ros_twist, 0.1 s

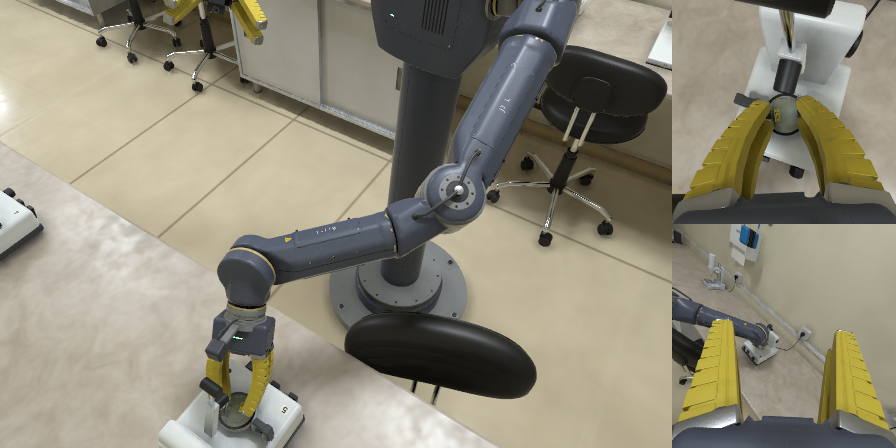R 541 -111 1303, 70 71 -7, 69 -65 32, 110. L 869 202 873, 57 31 -76, 48 -88 0, 31. Camera 1006 538 1711, -50 -42 -76, -65 76 0

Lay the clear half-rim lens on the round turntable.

right_twist: {linear: {x: 0.000, y: 0.000, z: 0.000}, angular: {x: 0.00, y: 0.00, z: 0.00}}
right_gripper: {position: 0.110}
left_twist: {linear: {x: 0.006, y: 0.002, z: -0.013}, angular: {x: 0.00, y: 0.00, z: 0.00}}
left_gripper: {position: 0.041}
